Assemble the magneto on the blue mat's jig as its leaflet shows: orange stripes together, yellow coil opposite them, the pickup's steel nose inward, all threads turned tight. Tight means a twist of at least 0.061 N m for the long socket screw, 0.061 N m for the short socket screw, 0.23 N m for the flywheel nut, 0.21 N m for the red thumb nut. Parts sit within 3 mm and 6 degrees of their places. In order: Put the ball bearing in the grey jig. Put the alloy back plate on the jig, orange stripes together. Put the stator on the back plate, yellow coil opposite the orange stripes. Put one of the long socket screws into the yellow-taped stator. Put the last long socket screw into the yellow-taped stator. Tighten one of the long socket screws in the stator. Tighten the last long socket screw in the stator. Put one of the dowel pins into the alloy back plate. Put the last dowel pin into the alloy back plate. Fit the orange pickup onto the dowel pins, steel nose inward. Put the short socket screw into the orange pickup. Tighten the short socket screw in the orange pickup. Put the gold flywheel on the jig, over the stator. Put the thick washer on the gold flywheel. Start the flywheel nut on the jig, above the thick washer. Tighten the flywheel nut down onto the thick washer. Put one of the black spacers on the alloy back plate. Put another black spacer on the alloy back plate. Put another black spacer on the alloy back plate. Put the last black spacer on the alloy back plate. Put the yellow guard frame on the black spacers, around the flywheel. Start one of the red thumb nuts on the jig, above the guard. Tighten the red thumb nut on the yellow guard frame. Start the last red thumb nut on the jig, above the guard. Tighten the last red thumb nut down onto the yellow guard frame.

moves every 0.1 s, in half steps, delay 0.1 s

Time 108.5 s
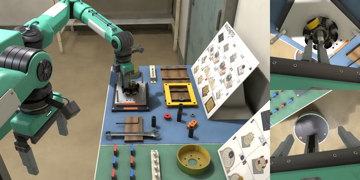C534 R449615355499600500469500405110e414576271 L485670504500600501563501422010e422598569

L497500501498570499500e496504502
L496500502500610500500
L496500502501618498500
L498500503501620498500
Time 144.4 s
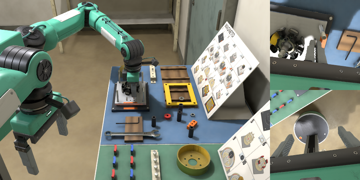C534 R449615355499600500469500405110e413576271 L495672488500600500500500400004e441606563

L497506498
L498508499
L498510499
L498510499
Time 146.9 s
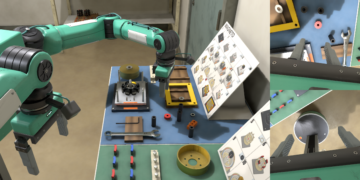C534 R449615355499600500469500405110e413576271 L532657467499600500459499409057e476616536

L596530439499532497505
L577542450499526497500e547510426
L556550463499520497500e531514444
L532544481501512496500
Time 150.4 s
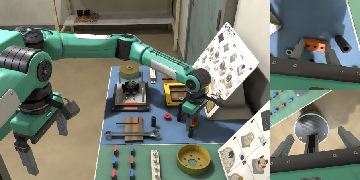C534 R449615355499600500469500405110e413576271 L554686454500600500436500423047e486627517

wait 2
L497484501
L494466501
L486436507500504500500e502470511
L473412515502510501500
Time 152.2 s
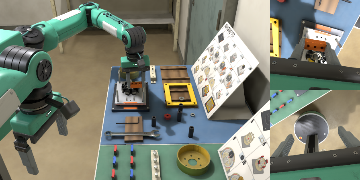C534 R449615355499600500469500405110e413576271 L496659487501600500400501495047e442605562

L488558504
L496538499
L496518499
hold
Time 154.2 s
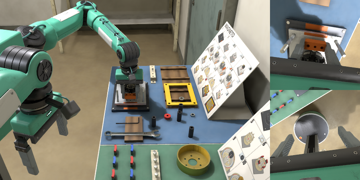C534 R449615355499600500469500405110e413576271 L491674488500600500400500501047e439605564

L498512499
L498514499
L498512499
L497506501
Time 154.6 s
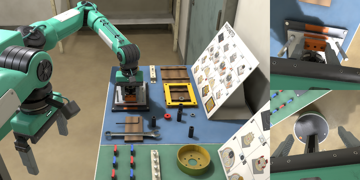C534 R449615355499600500469500405110e413576271 L491677488500600500400500502047e440606563

hold
L498498499
hold
L498498499500500500513
hold
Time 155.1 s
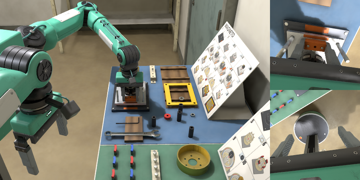C534 R449615355499600500469500405110e413576271 L491678489500600500400500502047e440606563

hold
hold
L497496498
L497486498
L499470502
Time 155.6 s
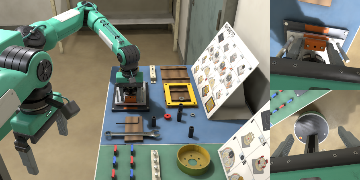C534 R449615355499600500469500405110e413576271 L491677488500600500400500501060e440606563

L502444508500494500500
L505426518500486500492
L518424546500468500500
L531434576500448500492
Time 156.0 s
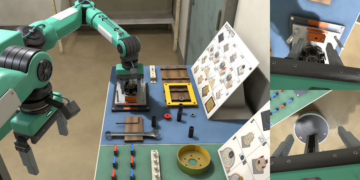C534 R449615355499600500469500405110e413576271 L492667491500600500400500496052e437603564

L541452597500434500500e458482515
L544470607500428500492e462490513
L547484609500424500500
L546492611500422500492
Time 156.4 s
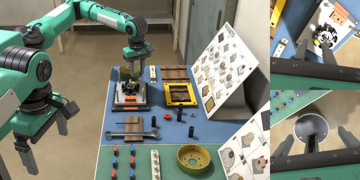C534 R449615355499600500469500405110e413576271 L502656514500600499416500445036e426598568

L545502612503422499500
L546508611503424499492
L546520608501426498500
L543534601501430498497
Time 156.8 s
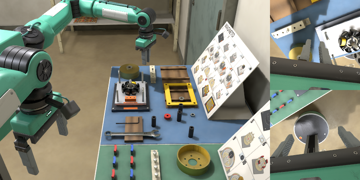C534 R449615355499600500469500405110e413576271 L511656536500600500455499411020e424597568

L533550580503444499500
L524558554503462499500
L513548528501480498500
L502534508
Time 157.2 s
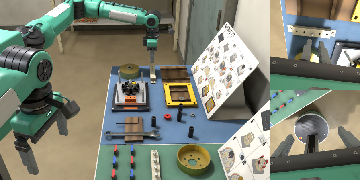C534 R449615355499600500469500405110e413576271 L518666554500600500496500400017e427599568

L498516499501498498500
hold
L498498499
hold
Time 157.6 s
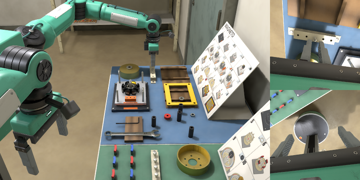C534 R449615355499600500469500405110e413576271 L519671555500600500500500400017e428599567

L498500499
L497510498
L497522498
L497528498
L499526497
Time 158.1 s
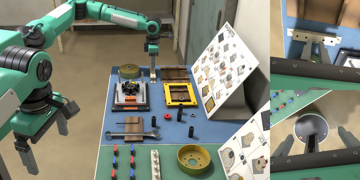C534 R449615355499600500469500405110e413576271 L519674555500600500500500400017e429599567

L498514499
hold
L496496499
L497496498500500500483
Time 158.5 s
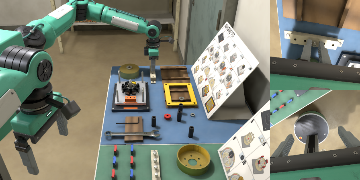C534 R449615355499600500469500405110e413576271 L519678555500600500500500400017e430600567

hold
hold
hold
hold
hold
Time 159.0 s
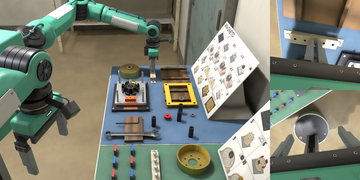C534 R449615355499600500469500405110e413576271 L519678555500600500500500400007e430600567

L497484501
L497468498
L494444491500496500500
L490426479500486500500
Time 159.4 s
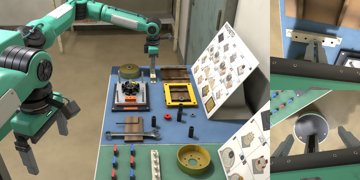C534 R449615355499600500469500405110e413576271 L519673555500600500500500400007e429599567

L478422454500468500500
L467428427500450500500e484500506
L457446406500436500500
L453464394499428502500
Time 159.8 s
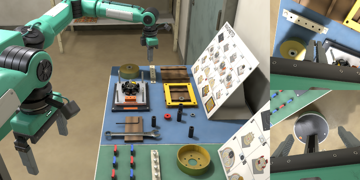C534 R449615355499600500469500405110e413576271 L513657540501600501536500407007e424598568

L451480390499424502500
L450490387497422501500
L449500386497422501500
L449506386497424501500
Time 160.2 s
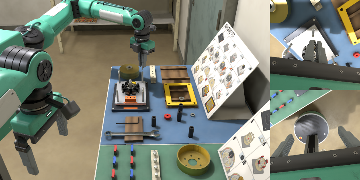C534 R449615355499600500469500405110e413576271 L503654516501600501582500442007e426598568

L449514389499424502500
L453524394499428502500
L463536412497442501500
L469544436497456501500
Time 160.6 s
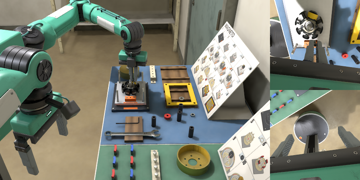C534 R449615355499600500469500405110e413576271 L494660493500600500600500490007e435602565

L481540463500474500500
L491528484500490500500
L496514495
hold
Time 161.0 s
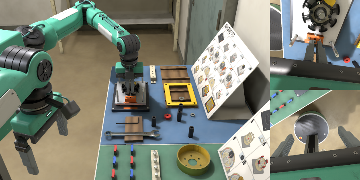C534 R449615355499600500469500405110e413576271 L491667489499600500600501503007e439604564

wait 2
L498500499
L498502499
L498506499
L497512498
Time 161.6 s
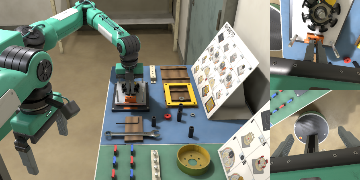C534 R449615355499600500469500405110e413576271 L492667488500600500600500502007e439604564

hold
hold
L498498499
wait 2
L498504499
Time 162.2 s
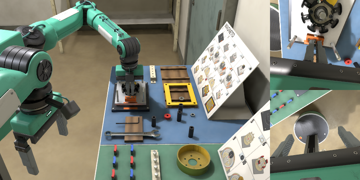C534 R449615355499600500469500405110e413576271 L492669488500600500600500502007e439605564

L498512499
L498516499
L497514501
hold
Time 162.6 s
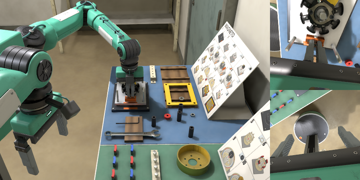C534 R449615355499600500469500405110e413576271 L492672488499600500600501502007e439605563

L497500498
hold
hold
L498496499498548499500
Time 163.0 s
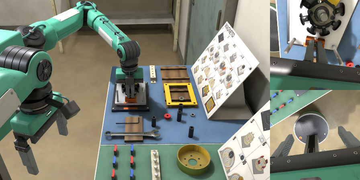C534 R449615355499600500469500405110e413576271 L491673488499600500600501502007e439605563

L498496499498596499500
L497496498501614498500
L497498498501616498500
L498498499500616500500
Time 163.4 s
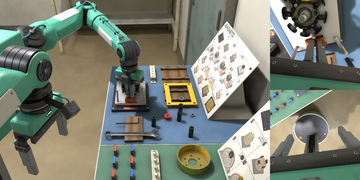C534 R449615355499600500469500405110e413576271 L491673488500600500585500447007e439605564

L497498501500614500500
L498498499500614500500
L498498499501616498500
L498498499501616498500
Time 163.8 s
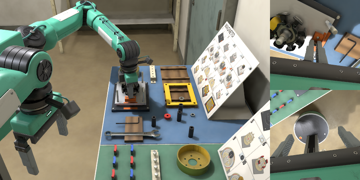C534 R449615355499600500469500405110e413576271 L491673488500600500513500401007e439605564

L498498499500614500500
L498498499502614501500
L498498499501616498500
L498498499501616498500
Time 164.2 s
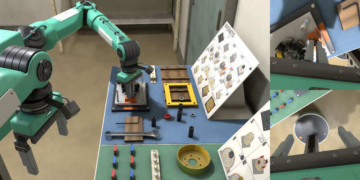C534 R449615355499600500469500405110e413576271 L491673488499600500432500427007e439605564

L498496499501614498500
L498498499500614500500
L498498499500616500500
L498498499501616498500
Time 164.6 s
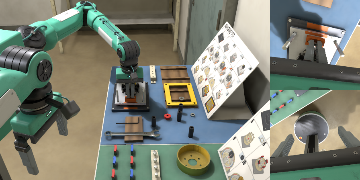C534 R449615355499600500469500405110e413576271 L492673488500600500400500506007e439605564

L498498499499616497500
L498498499500614500500
L498498499500614500500
L498498499500616500500
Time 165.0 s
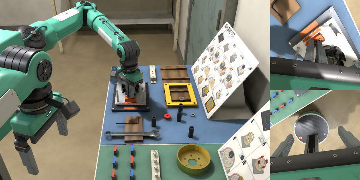C534 R449615355499600500469500405110e413576271 L492673488500600500450500587007e439606564

L498498499499616497500
L498498499499616497500
L498498499500600500510
L498498499500518500506
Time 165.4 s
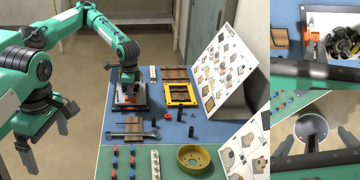C534 R449615355499600500469500405110e413576271 L492673488500600500535500594007e439606564

L498498499500430500500
L497496501500392500500
L496498499500384500500
L497498498500384500500
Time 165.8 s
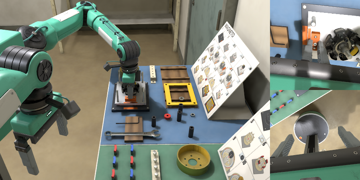C534 R449615355499600500469500405110e413576271 L492673488500600500498500600013e439606564

L498498499500384500500
L498498499500384500500
L498498499500384500500
Re499502502 L498498499500386500500e504496498
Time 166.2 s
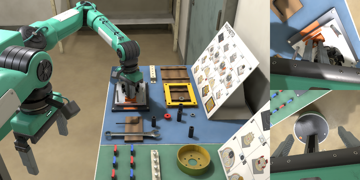C534 R449615355499600500469500405110e413576271 L492673488500600500415500552013e439606564

L497498501500386500500
L498496499500372500500
L497498498499378502500
L497498501499384502500
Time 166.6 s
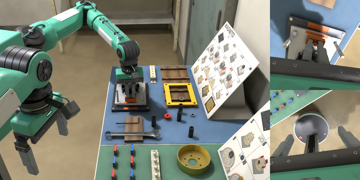C534 R449615355499600500469500405110e413576271 L492673488500600500405500467013e439605564

L497498501500384500500
L497498498500384500500
L497498498500386500500
L498498499500386500500
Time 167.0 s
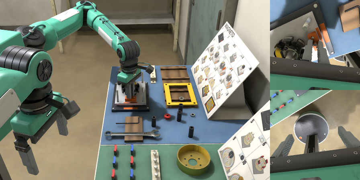C534 R449615355499600500469500405110e413576271 L491673488500600500466500406013e439605564

L498498499500384500500
L498498499500384500500
L498496499500384500500
L498496499500386500500
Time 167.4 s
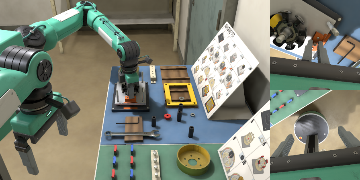C534 R449615355499600500469500405110e413576271 L491673488500600500541500409013e439605564

L498498499498386499500
L497498501498384499500
L496498499500400500487
L497498498500482500500
